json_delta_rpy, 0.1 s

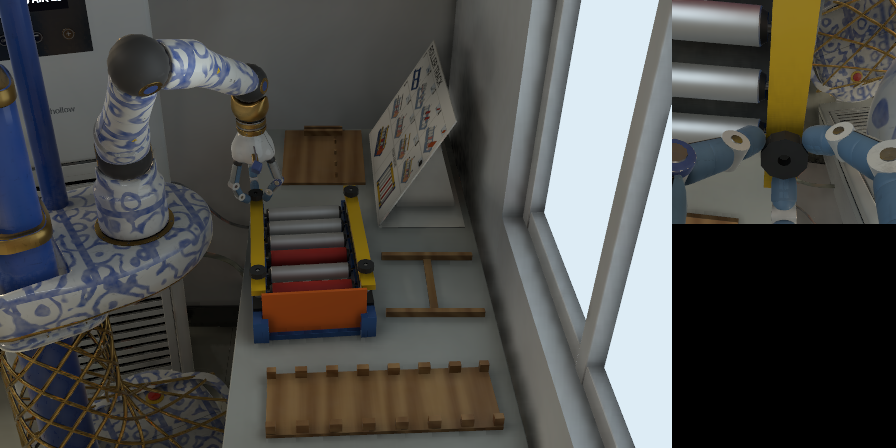R 304 -66 117, 1 0 -100, -64 77 0, 30, tips 0 -23 146, 20 11 146, -20 11 146. Base. Camera -302 -1437 1071, 41 71 -57, 87 -50 0

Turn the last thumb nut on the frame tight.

{"arm": {"position": {"x": -0.2, "y": -0.1, "z": 0.9}, "rotation": {"roll": 0.0, "pitch": 0.0, "yaw": -5.1}, "grip": 0.08, "thumb": {"thumb_x": 0.0, "thumb_y": 0.7, "thumb_z": -1.2}, "index": {"index_x": -2.3, "index_y": -1.1, "index_z": -1.4}, "middle": {"middle_x": 1.2, "middle_y": -1.1, "middle_z": -1.5}}}
